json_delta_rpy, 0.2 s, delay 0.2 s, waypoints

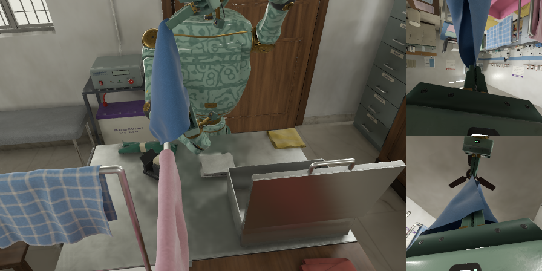R 586 -110 370, 18 -23 96, -97 -19 13, 2. L 610 -112 587, 53 -76 -39, 85 49 19, 2. Base. Camera 1332 -43 769, -81 0 -59, 2 100 -3

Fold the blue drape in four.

{"right": {"position": {"x": -15.1, "y": -2.9, "z": -3.0}, "rotation": {"roll": 7.0, "pitch": 0.6, "yaw": 14.1}, "grip": 0.03}, "left": {"position": {"x": 3.6, "y": 10.7, "z": -10.0}, "rotation": {"roll": -1.6, "pitch": -1.0, "yaw": -0.5}, "grip": 0.03}, "base": {"forward": 0.0, "left": 0.2, "turn_left": 0.0}}
